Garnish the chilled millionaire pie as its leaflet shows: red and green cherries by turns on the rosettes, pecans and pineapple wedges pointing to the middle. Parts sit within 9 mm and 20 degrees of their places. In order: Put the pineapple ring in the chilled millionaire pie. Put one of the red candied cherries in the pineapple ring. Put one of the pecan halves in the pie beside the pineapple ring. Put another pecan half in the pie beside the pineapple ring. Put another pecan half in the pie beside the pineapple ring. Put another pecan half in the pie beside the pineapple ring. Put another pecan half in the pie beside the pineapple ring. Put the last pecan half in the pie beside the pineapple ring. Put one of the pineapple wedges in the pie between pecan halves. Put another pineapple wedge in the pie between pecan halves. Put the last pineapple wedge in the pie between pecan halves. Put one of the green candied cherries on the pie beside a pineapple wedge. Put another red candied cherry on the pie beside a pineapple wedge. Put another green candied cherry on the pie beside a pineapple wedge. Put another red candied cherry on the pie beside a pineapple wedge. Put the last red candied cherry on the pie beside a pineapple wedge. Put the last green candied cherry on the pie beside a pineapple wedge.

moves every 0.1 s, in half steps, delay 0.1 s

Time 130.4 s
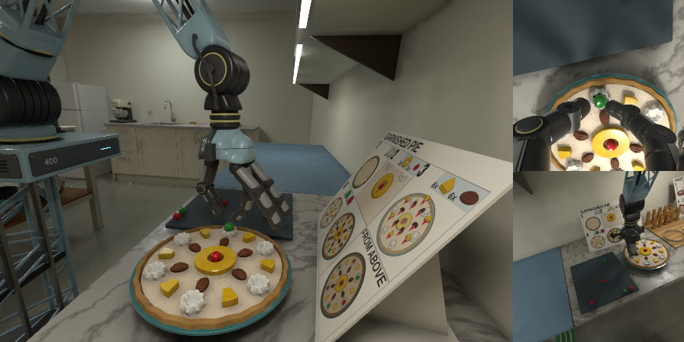C515 R485553369504600498592496462021t500476676i530619661m500521678r470620660e410396393

R469482584t500497500i500505496r500504497
R464488596
R461494602r500505496
R460498605
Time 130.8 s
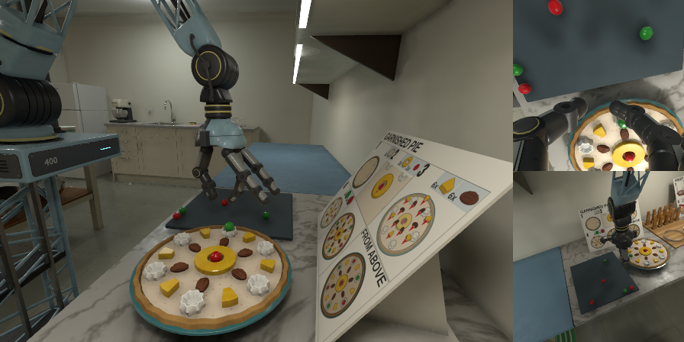C515 R478550389504600498592496462028t500473676i530625657m500525678r470623659e404391403

R462500604r500502498
R462504604
R462506604
R462510604
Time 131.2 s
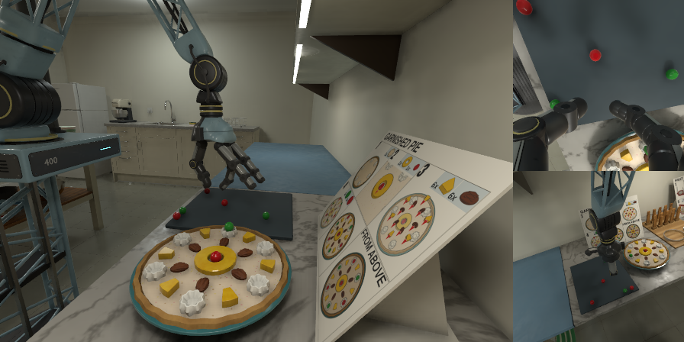C515 R470551411504600498592496462028t500473676i530624657m500525678r470625657e399388413

R461514602
R461520602
R464522598
R467528588
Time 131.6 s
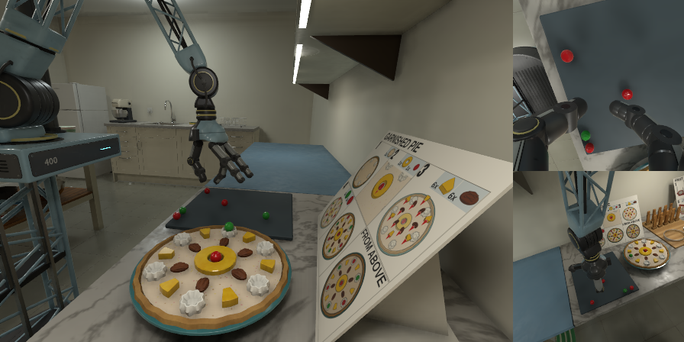C515 R461555433504600498592496462028t500473676i530624657m500525678r470625657e397388424

R473532575
R479532553
R487526535
R493514516
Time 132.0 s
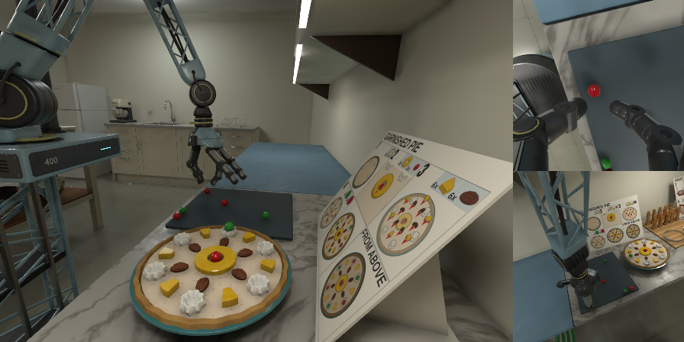C515 R457562445503600498592496462028t500473676i530624657m500525678r470625657e400391431

hold
hold
hold
R503516501
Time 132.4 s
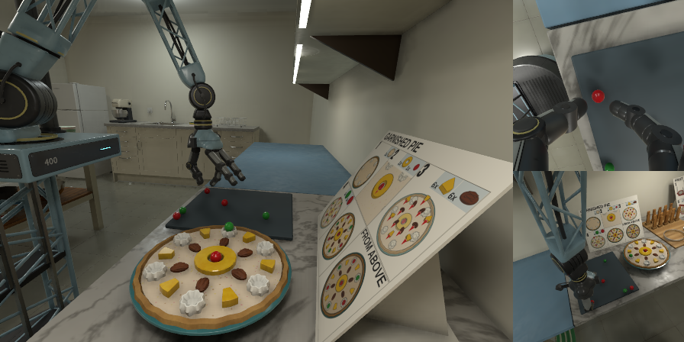C515 R457562445504600498592496462028t500473676i530624657m500525678r470625657e400391431

R504530500
R503530501
R500520500
R500510500
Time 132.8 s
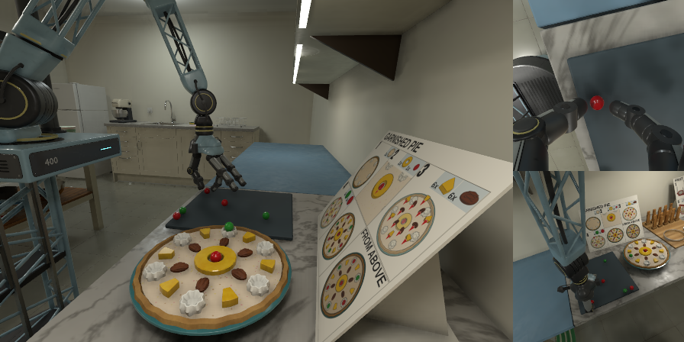C515 R457567446503600498592496462028t500473676i530624657m500525678r470625657e405394433

hold
hold
hold
Rt500502500m500498500
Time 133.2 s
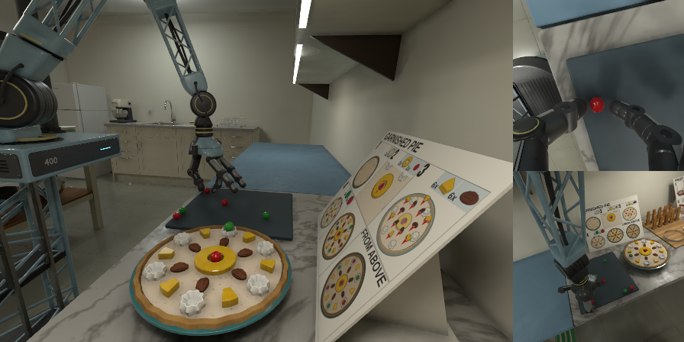C515 R457568446504600499592496462028t500473676i530624657m500525678r470625657e405395433

Rt500506500m500495500
Rm500495500
Rt500506500m500495500
Rt500506500m500495500
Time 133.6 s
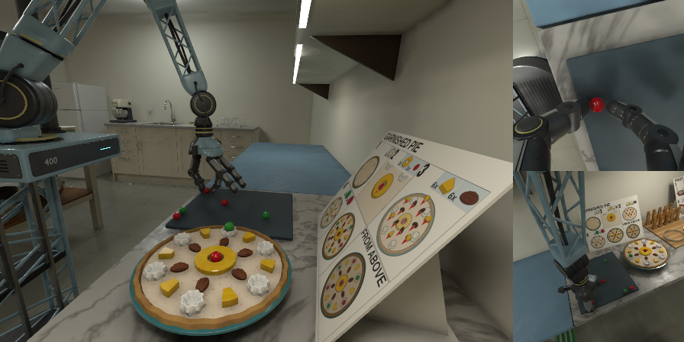C515 R457568446504600499592496462018t500478676i530624657m500520678r470625657e405395433

Rt500506500m500495500
Rt500506500m500494500
Rt500501499i500499501m500497499r500498502
Ri500498502m500497498r500496503
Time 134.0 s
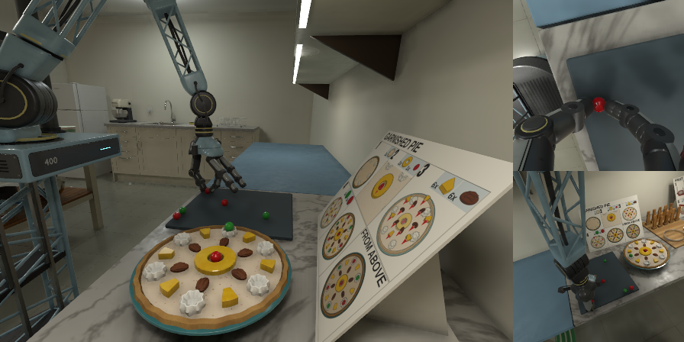C515 R457568446504600499592496462012t500482677i530624657m500518679r470625657e405395433

R500490500
R499478498i500498502r500497502
R499466487m500498499r500497502
R501458474
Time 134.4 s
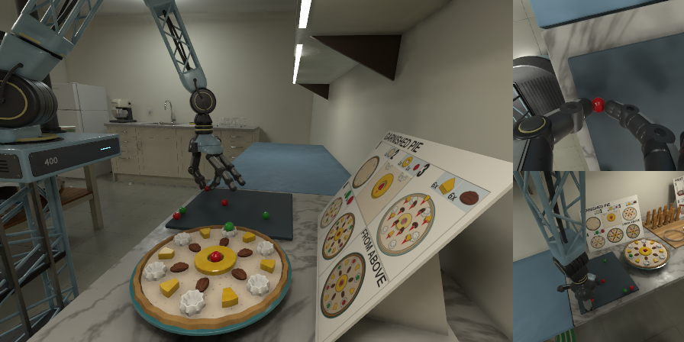C515 R457563444504600499592496462013t500481676i530622660m500517678r470619661e402392431

R504454450
R505456428
R507464411
R507472402
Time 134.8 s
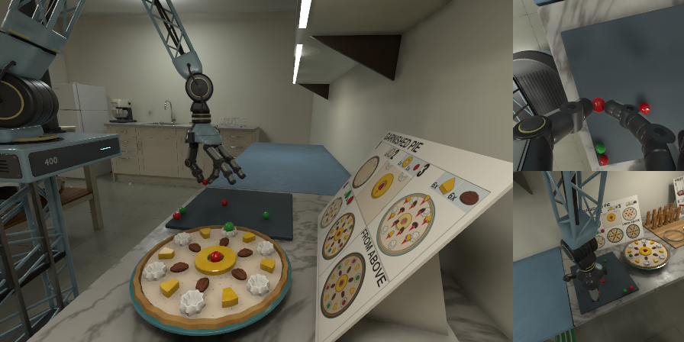C515 R458555431504600499592496462013t500481676i530622660m500517678r470618662e395387422

R507478398
R507482395
R510488396
R508492397
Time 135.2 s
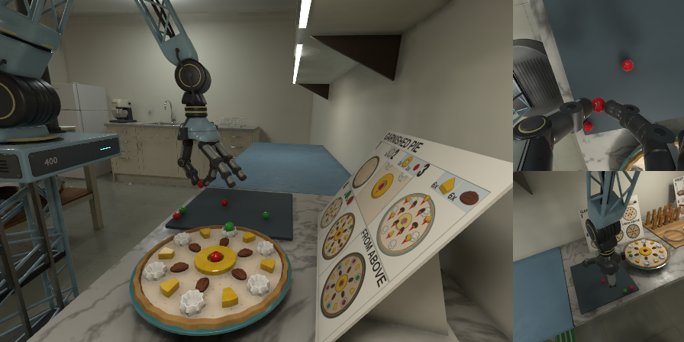C515 R460551409504600499592496462013t500481676i530622660m500517678r470618662e393385411

R507494395
R506496393498500501500
R507500395
R507504395
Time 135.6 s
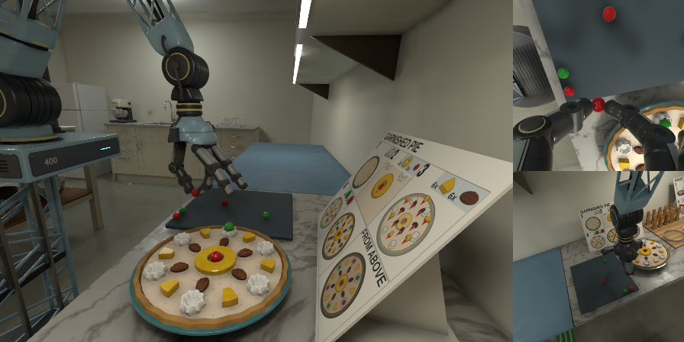C515 R462550384503600499593497462013t500481676i530622660m500517678r470618662e394386402

R509506394
R507508398
R506512409
R504514422
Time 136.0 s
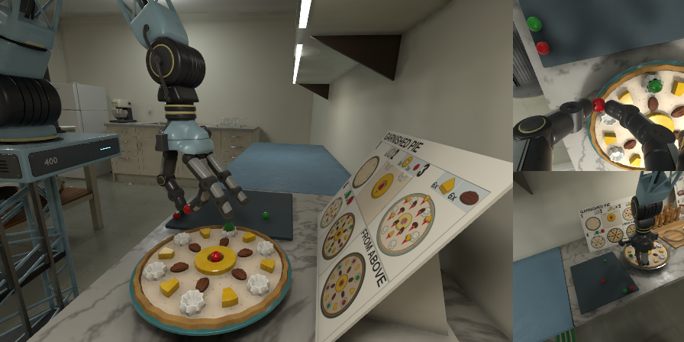C515 R463552365503600499592497462013t500481676i530622660m500517678r470618662e398389392

R505514440
R503514460
R501508481
hold
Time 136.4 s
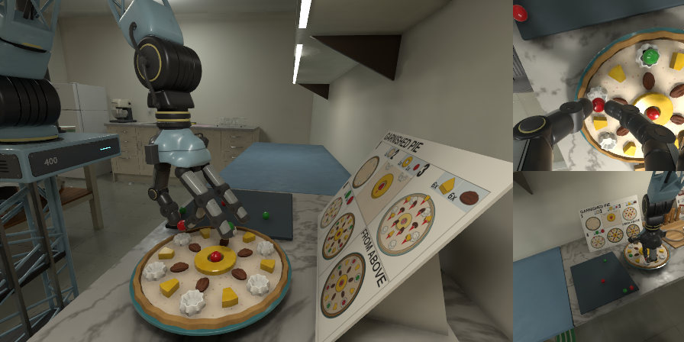C515 R464555356503600499592497462013t500481676i530622660m500517678r470618662e401391387

hold
hold
R501510502
R499520503
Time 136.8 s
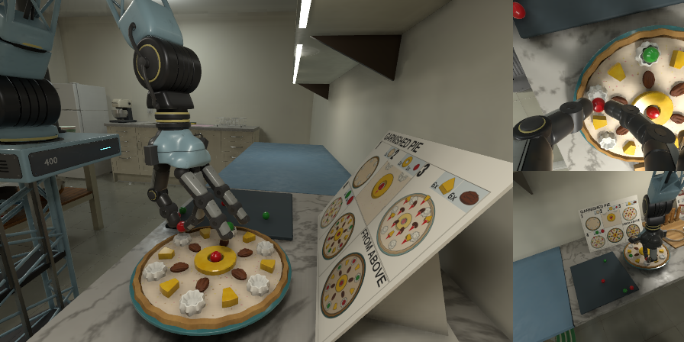C515 R464555356503600498592496462013t500481676i530622660m500517678r470618662e402392387

R499522503
R500514500
R500508500
hold
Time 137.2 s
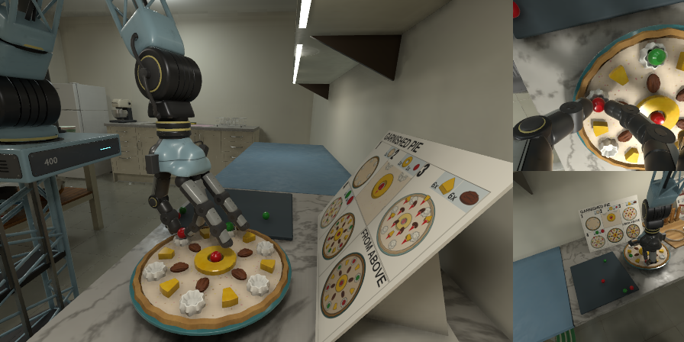C515 R464559356503600498592496462013t500481676i530622660m500517678r470618662e404393386

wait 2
R500498500t500501500m500499500
R500496500t500501500m500499500
Rt500499500m500501500
R500496500
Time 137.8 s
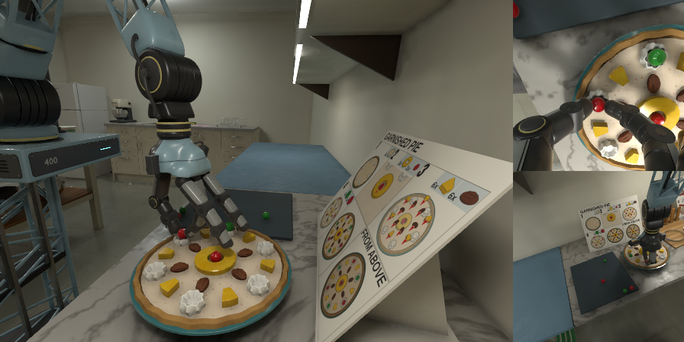C515 R464558356503600498592496462014t500481676i530622660m500518678r470618662e404393386

R500490500t500498500m500501500
R497480504t500498500m500502500
R493474520t500495500i500501499m500505500r500501499
R487472542t500494500i500502498m500506500r500504497
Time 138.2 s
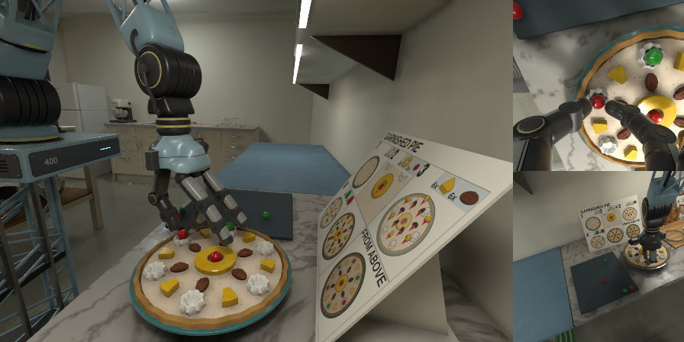C515 R463556357503600498592496462017t500479676i530622660m500520678r470618662e401391388

R480480566r500505496
R473488586i500503497r500504497
R471498599i500504496r500503498
R469504604
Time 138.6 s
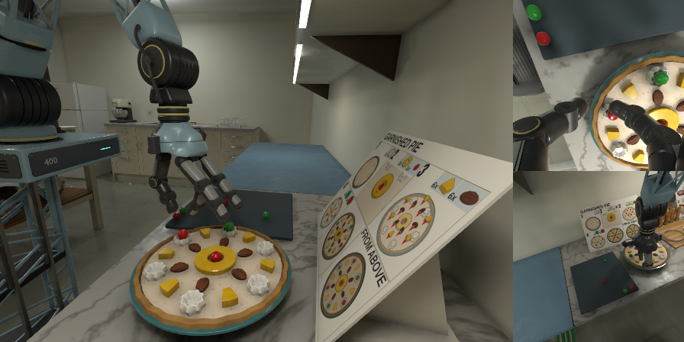C515 R459552372504600498592496462028t500473676i530621660m500525678r470623658e395387397

R467514605i500505496
R468520603i500503497
R471528592i500503497
R477532577
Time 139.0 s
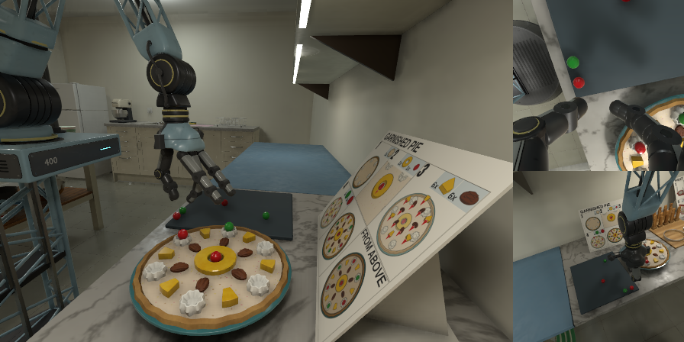C515 R452555394503600498592496462028t500473676i530624658m500525678r470625657e394386407

R484532553
R491528533
R494518515
hold
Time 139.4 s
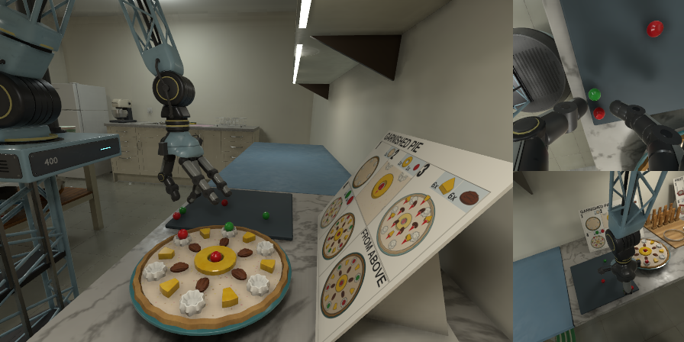C515 R449562404503600498592496462028t500473676i530625657m500525678r470625657e398388411

hold
hold
R499506498
R497512495
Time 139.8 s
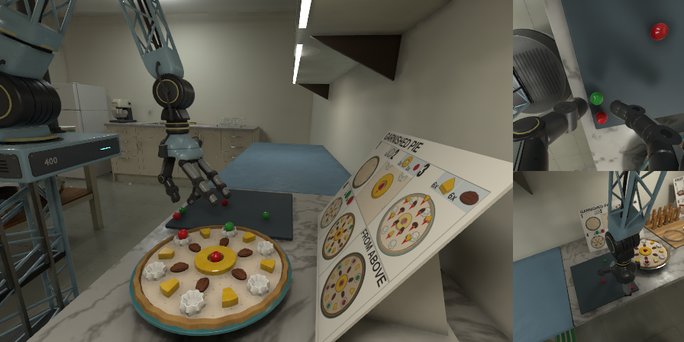C515 R449562404503600498592496462028t500473676i530625657m500525678r470625657e398388410

R497518495
R499522498
R501522502
R501518502
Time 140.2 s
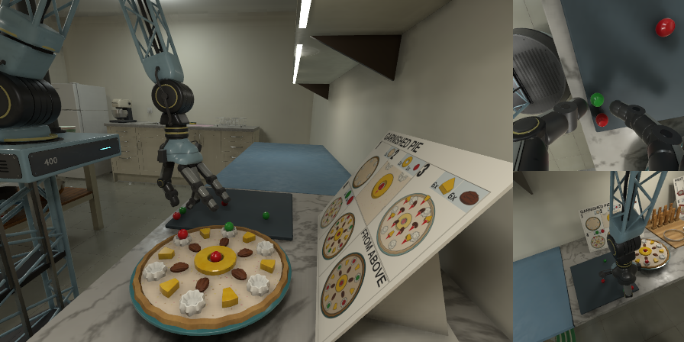C515 R449566404503600498592497462028t500473676i530625657m500525678r470625657e403390410

hold
hold
hold
Rt500503500m500497500
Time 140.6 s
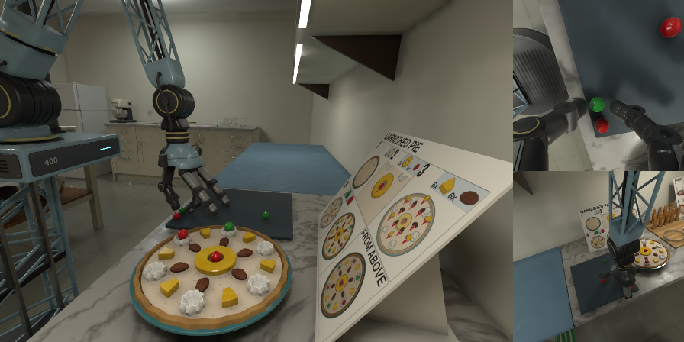C515 R449568404503600498592496462028t500473676i530625657m500525678r470625657e404391410

Rt500506500m500494500
hold
Rt500506500m500494500
Rt500506500m500494500
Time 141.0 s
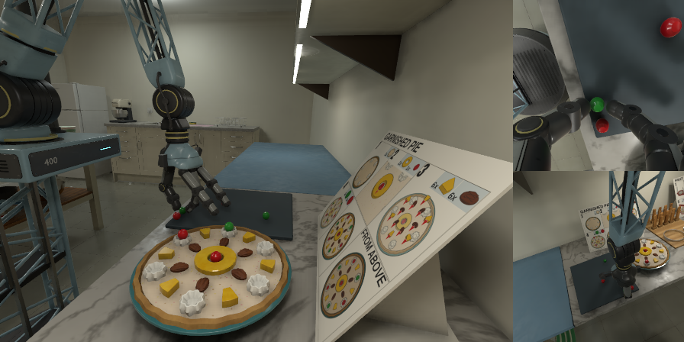C515 R449568404503600498592496462017t500479676i530625657m500519678r470625657e404391409

Rt500506500m500494500
Rt500502499m500498499
Ri500497502m500497498r500499501
Ri500496504r500498502
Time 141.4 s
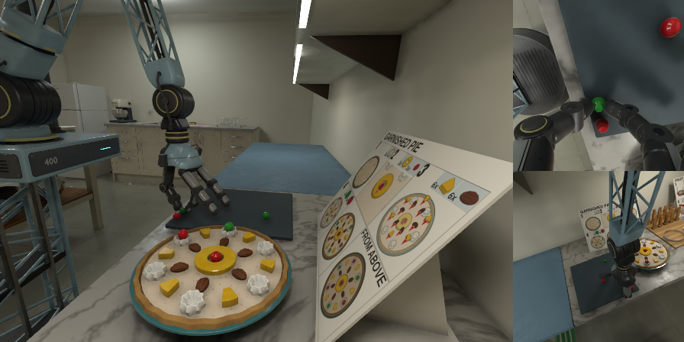C515 R449568404503600498592496462013t500481676i530624657m500517679r470624657e404391409

R500490500i500495504r500497502
R501478497r500497502
R501462486
R504452470i500499501r500497502
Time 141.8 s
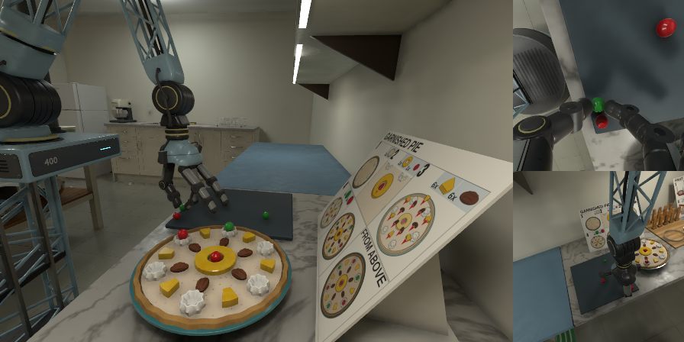C515 R449562402503600498592496462013t500480676i530619662m500517678r470620660e399389409

R510452444
R512456420
R516466402
R516474394
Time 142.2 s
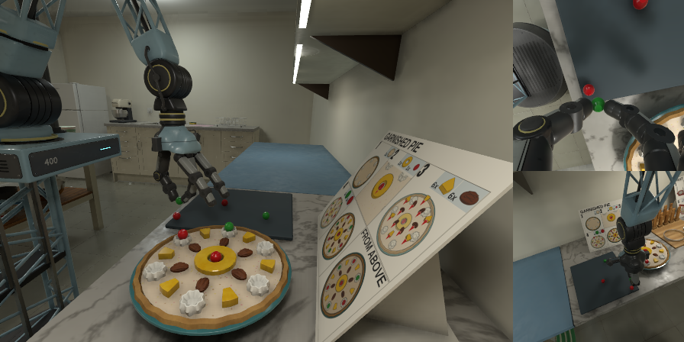C515 R452553384503600499592496462013t500480676i530618662m500517678r470618662e392385402

R517482392
R519486391
R519492391
R519496391
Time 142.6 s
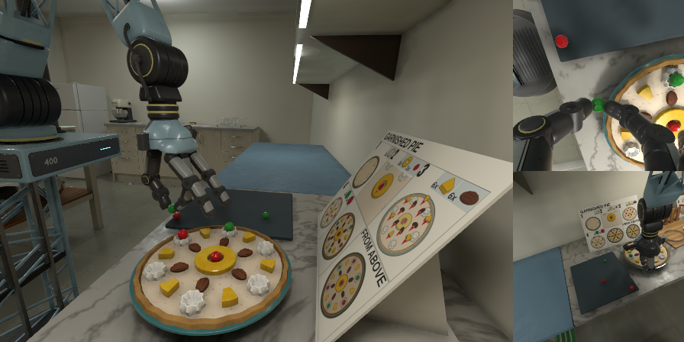C515 R455551364503600499592497462013t500480676i530618662m500517678r470618662e393387392

R518502389
R517506392
R516510402
R514512414
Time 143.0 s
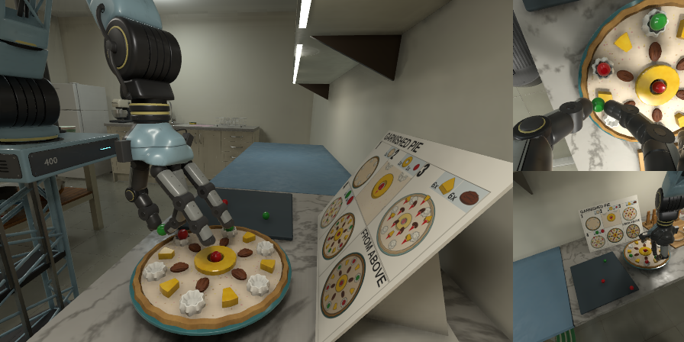C515 R459552341503600499592497462013t500480676i530618662m500517678r470618662e398391381

R510514437
R508514457
R503510480
hold
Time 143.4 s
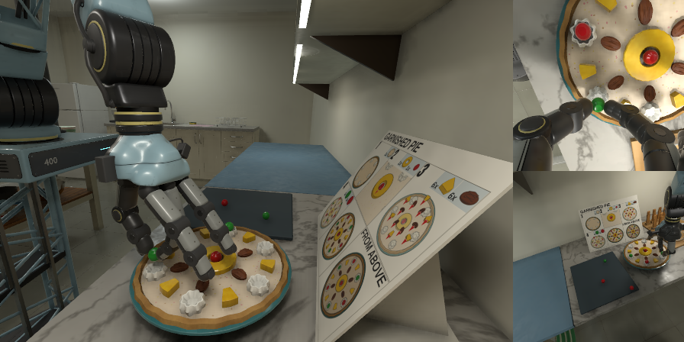C515 R461555331503600499592497462013t500480676i530618662m500517678r470618662e401394375

hold
hold
hold
R500510500
R498518501
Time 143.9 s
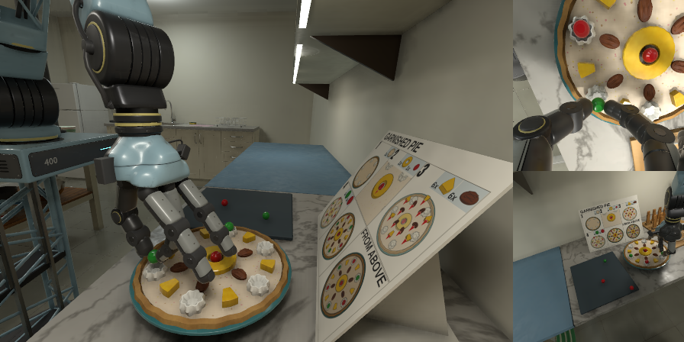C515 R461555331503600498592496462013t500480676i530618662m500517678r470618662e401395375

R497520499
R499514498
R500508500
hold
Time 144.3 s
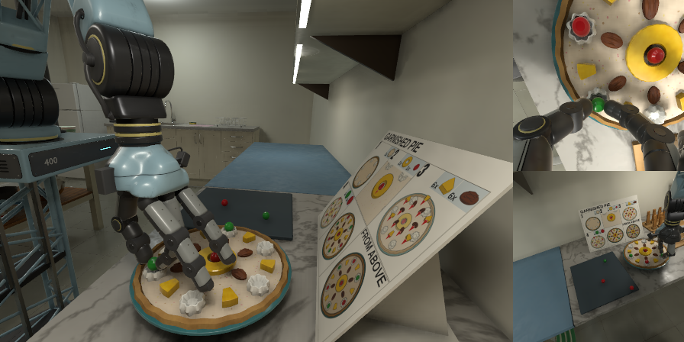C515 R460559331503600498592496462013t500480676i530618662m500517678r470618662e403396373

hold
hold
R500498500t500501500m500499500
Rt500501500m500499500
R500498500t500499500m500501500
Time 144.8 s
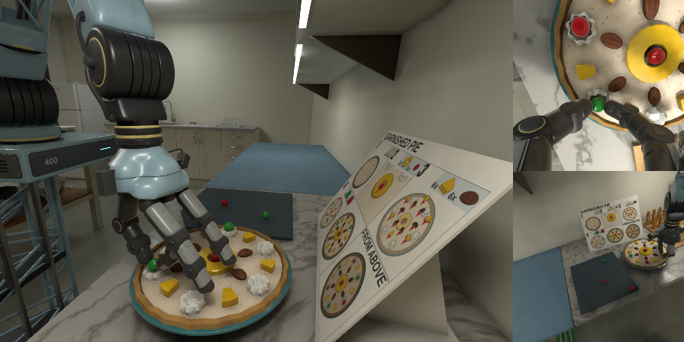C515 R460559331503600498592496462014t500480676i530618662m500517678r470618662e403396373

R500496500t500499500
R500488500t500498500m500501500
R499478503t500498500m500502500
R495472524t500495500i500502499m500505500r500502499
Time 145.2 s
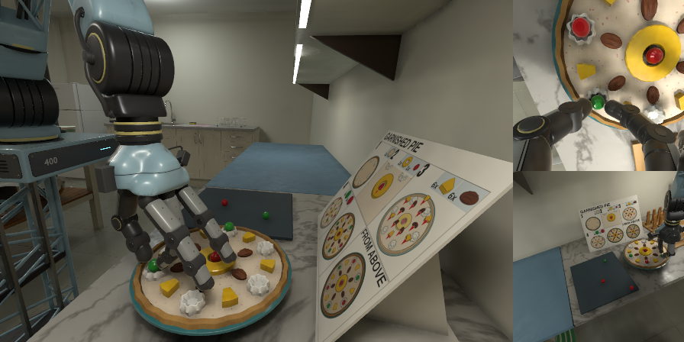C515 R460555332503600498592496462017t500478676i530618662m500519678r470618662e402395374

R490472547t500494500i500504497m500506500r500504497
R485478575i500504496r500505496
R481486593i500503497
R478494604i500503497r500503498
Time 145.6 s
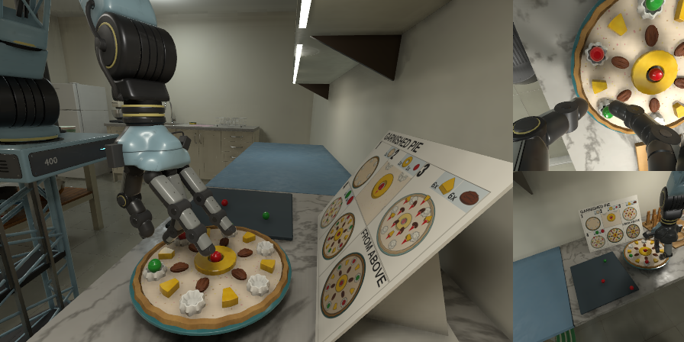C515 R457552346503600498592496462027t500473676i530620661m500524678r470623658e396389384

R478498609
R478504611
R478510611
R477516609i500505496
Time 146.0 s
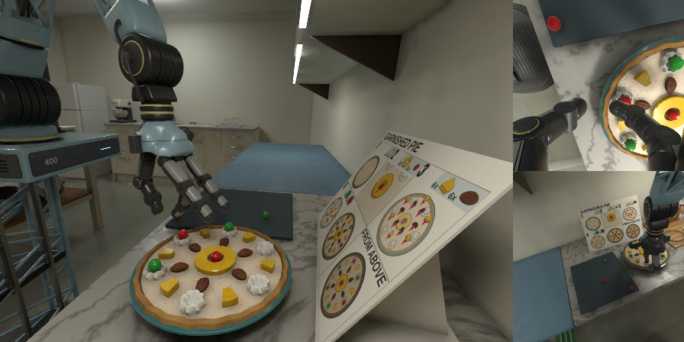C515 R453552369503600498592496462028t500473676i530621660m500524678r470625657e392386395

R477520607
R480528596i500503497
R483534581
R488534557
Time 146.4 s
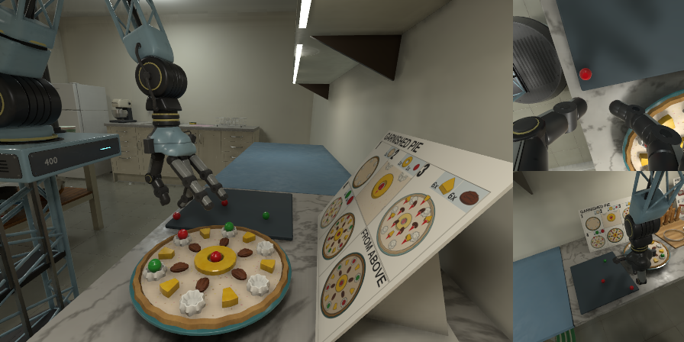C515 R448558389503600498592496462028t500473676i530625657m500525678r470625657e394386403

R494528538
R496516518
hold
hold
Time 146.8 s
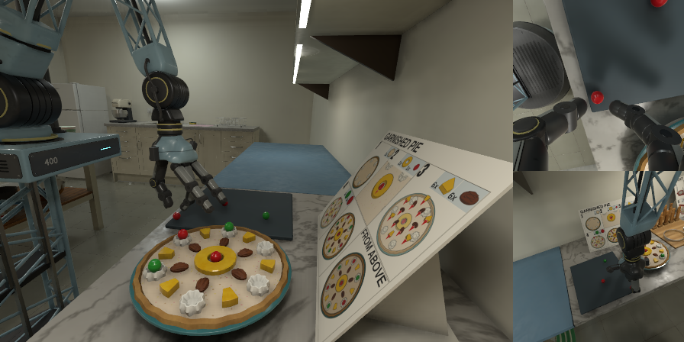C515 R447562395503600498592496462028t500473676i530625656m500525678r470625657e398388405

hold
R500514500
R500528500
R502532499
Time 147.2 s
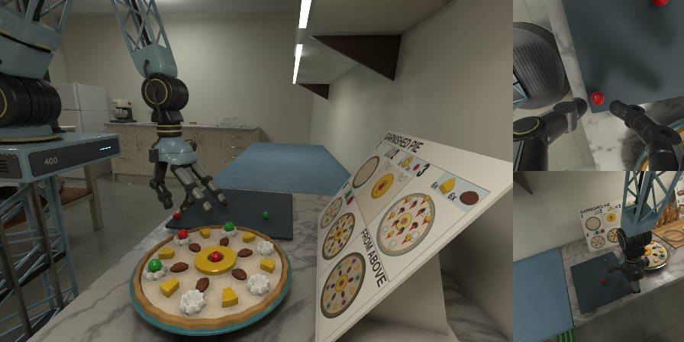C515 R447565394503600498592496462028t500473676i530625656m500525678r470625657e400389405

R500522500
R498510501
hold
hold
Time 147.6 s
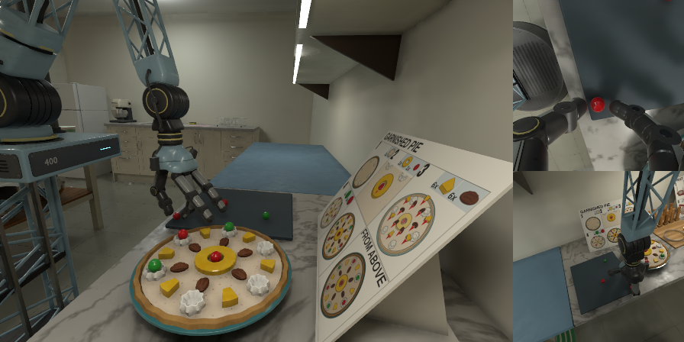C515 R447568395503600498592496462028t500473676i530625656m500525678r470625657e404391404

hold
Rt500505500m500496500
Rt500506500m500494500
Rt500506500m500494500
Rt500506500m500494500
Rt500506500m500494500
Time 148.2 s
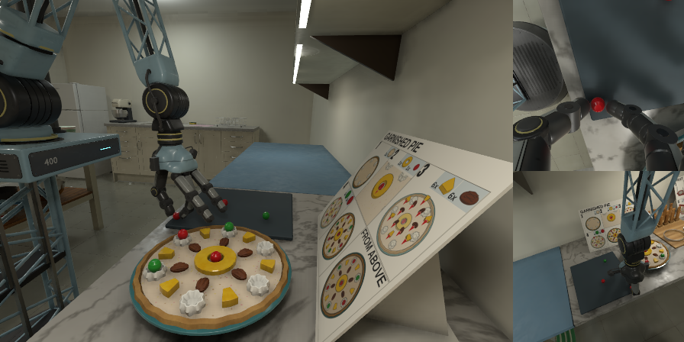C515 R447568395503600498592496462017t500478676i530625656m500519679r470625657e403391404

Rt500506500m500494500
Rt500502499i500498502m500497498r500499501
Ri500496504r500498502
R502496499i500495504r500497502
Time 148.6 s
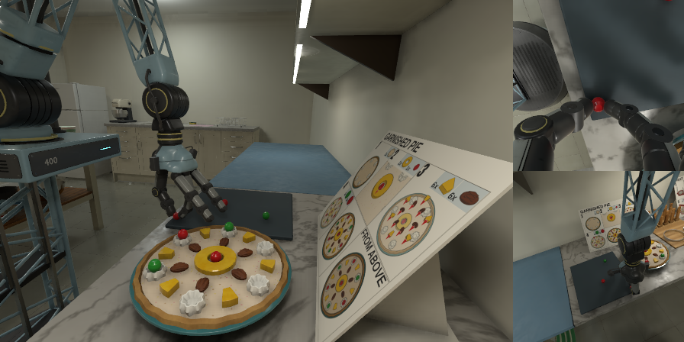C515 R447568395503600498592496462013t500481677i530624658m500517678r470624658e403391404

R500484500i500497503m500497499
R502470492500498500500r500498501
R507458480500494500500i500498502r500497502
R518452458500488500500i500499500
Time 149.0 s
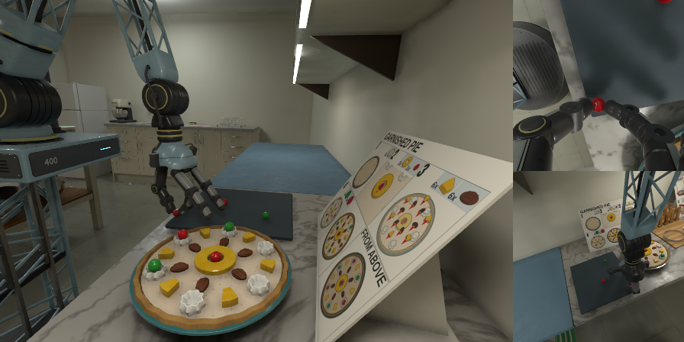C515 R448563393503600498593496463013t500481676i530621660m500517678r470620660e398388403

R526454437500482500500
R534462417501478502500
R540470404501476502500
R543476400500474500500
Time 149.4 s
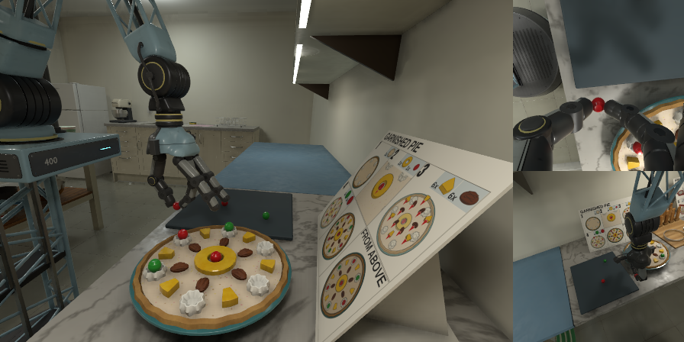C515 R455554376503600499598497479013t500480676i530615665m500517678r470618662e394386395

R542482399500474500500
R542488399500474500500
R542492396500476500500
R542496396499476498500
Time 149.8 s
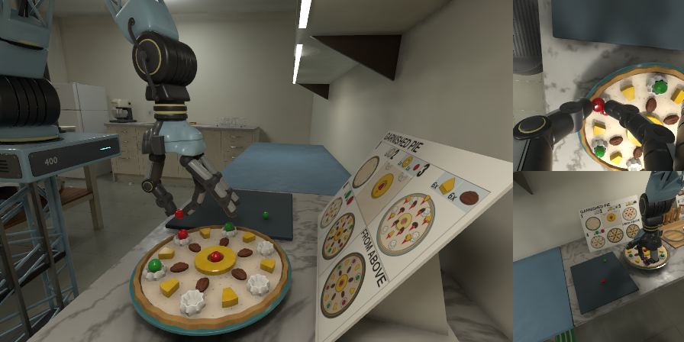C515 R463551357503600500600497496013t500480676i530615665m500517678r470618662e397390383

R543498398499474498500
R543502398499474498500
R543506398499476498500
R539510402499478498500
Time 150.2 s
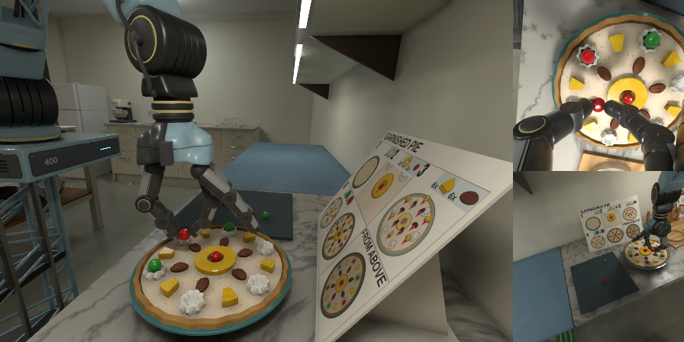C515 R472551336503600501599497515013t500480676i530615665m500517678r470618662e402397369

R534514414500478500500
R528516431499482498500e515534448
R520516450497488499500e511526462
R511510471
